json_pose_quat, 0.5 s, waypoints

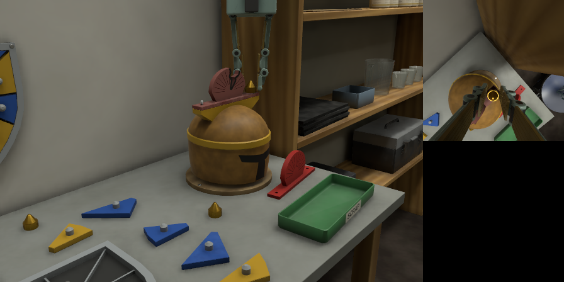R 712 439 238, 0 0 -100, -76 -65 0, 33. Camera 49 1241 420, 68 -67 -32, -71 -71 -3
{"arm": {"position": [0.712, 0.439, 0.238], "rotation": [0.001, -0.910, 0.415, 0.000], "gripper": 0.033}}

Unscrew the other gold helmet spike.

{"arm": {"position": [0.703, 0.437, 0.238], "rotation": [0.003, -0.668, 0.744, -0.001]}}
